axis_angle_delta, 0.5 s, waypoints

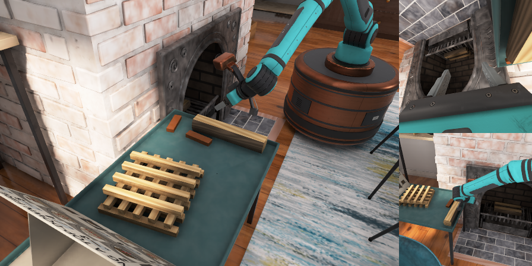R 873 -500 520, -32 -61 -72, 93 -36 -11, 74. Base. Camera 1821 -244 1100, -75 -28 -60, -38 93 3

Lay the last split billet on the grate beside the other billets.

position: 11.9 5.7 2.1; rotation: 0.11 0.13 0.99 14.8
base: 0.0 0.0 0.0
